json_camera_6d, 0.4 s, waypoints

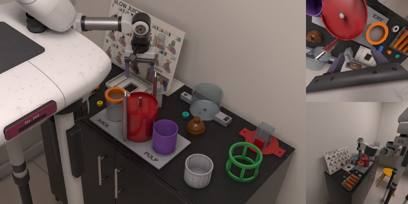R -53 -106 1723, -5 75 65, -100 -9 3, 79. Base. Camera 1267, 5 -75 -66
{"arm": {"position": [-0.053, -0.106, 1.723], "rotation": [-0.077, 0.651, -0.755, -0.996, -0.089, 0.026], "gripper": 0.079}, "base": [0.000, 0.000, 0.000]}

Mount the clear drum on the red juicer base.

{"arm": {"position": [0.044, -0.097, 1.749], "rotation": [-0.126, 0.649, -0.750, -0.991, -0.118, 0.065], "gripper": 0.079}, "base": [-0.001, 0.000, 0.000]}
